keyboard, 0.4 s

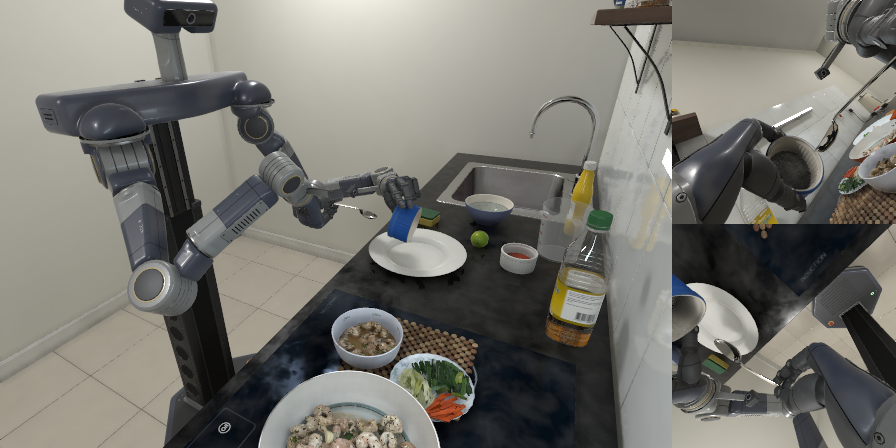R -23 375 872, 45 12 89, -14 99 -6, 0, tips 16 41 124, 24 51 125, 7 51 125, -10 43 56, -22 42 51. L 142 376 793, 18 47 -87, 5 87 48, 84, tips 14 5 125, 23 -98 127, 6 -90 126, -10 -43 56, -22 -42 51. Camera 1489, -1 44 90, 100 3 0

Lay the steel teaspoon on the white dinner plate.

L> a5 w1 k1 e1 l8 x15 thumb 1 -2 0 index 0 -1 0
